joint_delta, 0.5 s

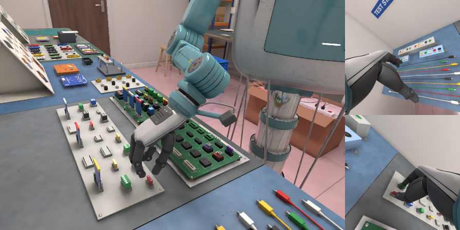R joints 20 19 -34 91 -17 -81 74, 494 -251 42, 9 -7 -99, 77 -63 11, 5, tips 15 32 124, 15 61 125, 6 43 74. L joints 71 32 -64 114 42 -98 67, 491 113 307, 0 0 -100, -100 0 0, 96, tips 15 12 123, 21 -106 124, 4 -106 125. Torso joints 427. Base. Camera 801 -82 356, -82 -33 -47, -40 91 5

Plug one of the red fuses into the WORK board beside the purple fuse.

R495494496471488528515500t500500500i500499499m500500500 B500500500
